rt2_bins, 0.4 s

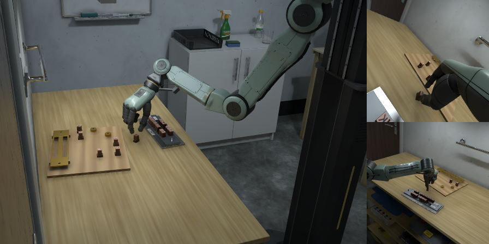R 572 -293 58, 12 6 -99, 87 47 13, 10, tips 20 35 149, 21 77 150, 8 52 90, -13 48 79. Base. Camera 795 1110 774, -26 -86 -43, -96 26 4

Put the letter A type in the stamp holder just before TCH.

0 128 128 123 128 127 155 233 128 128 128 128 128 128 128 128 128 128 128 128 128 128 128
